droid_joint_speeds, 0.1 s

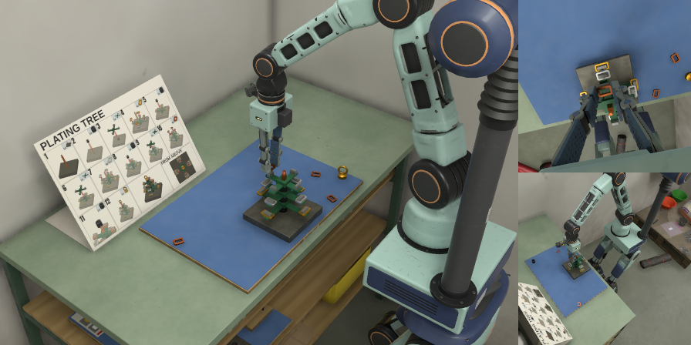R joints 15 21 18 112 -8 48 7, 467 -1 171, 0 0 -100, 0 -100 0, 25. Torso joints 378. Base. Camera -315 1052 1156, 48 -62 -61, -79 -61 0

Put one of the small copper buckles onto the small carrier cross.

[-0.02, 0.06, -0.02, 0.04, -0.03, -0.10, 0.03, 0.86, 0.000, 0.000, 0.000, 0.00]
